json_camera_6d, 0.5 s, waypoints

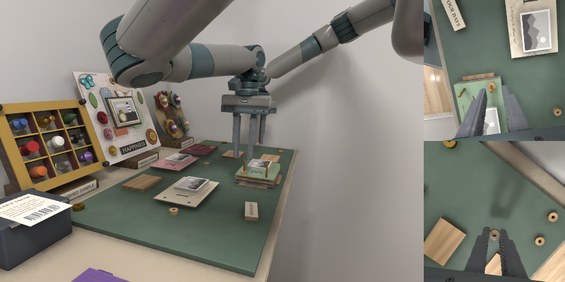R 189 -1 1094, -3 97 22, 99 1 13, 19. L 89 37 746, -3 98 22, -93 -10 34, 29. Base. Camera 295, 3 -98 -22
{"right": {"position": [0.189, -0.001, 1.094], "rotation": [-0.121, -0.227, 0.966, 0.992, 0.006, 0.126], "gripper": 0.019}, "left": {"position": [0.089, 0.037, 0.746], "rotation": [-0.354, 0.194, -0.915, -0.935, -0.105, 0.339], "gripper": 0.029}, "base": [0.000, 0.000, 0.000]}

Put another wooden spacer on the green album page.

{"right": {"position": [0.172, 0.006, 0.887], "rotation": [0.138, -0.209, 0.968, 0.990, 0.057, -0.129], "gripper": 0.013}, "left": {"position": [-0.066, 0.029, 0.857], "rotation": [-0.354, 0.193, -0.915, -0.935, -0.104, 0.339], "gripper": 0.078}, "base": [0.000, 0.000, 0.000]}
